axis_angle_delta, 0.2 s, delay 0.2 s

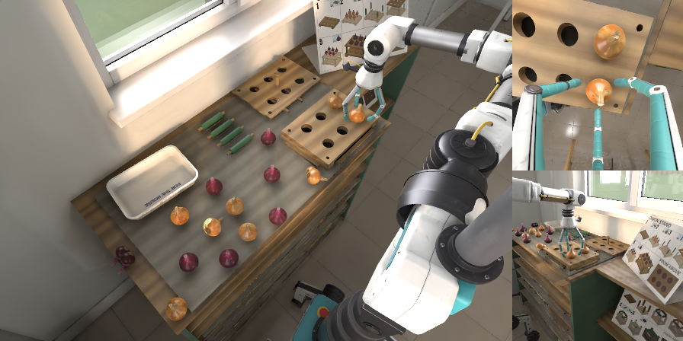R 315 -582 76, 0 0 -100, -50 -87 0, 75, tips 0 -44 199, 38 22 199, -38 22 200. Base. Camera 136 308 969, 32 -46 -83, -83 -56 -1

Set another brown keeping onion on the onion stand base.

position: 2.5 8.2 2.8; rotation: 0.53 0.33 -0.78 0.3; gripper: 7.8; thumb: 0.0 -0.1 0.0; index: 0.1 0.1 0.0; middle: -0.2 0.0 0.0
base: 0.0 0.0 0.0
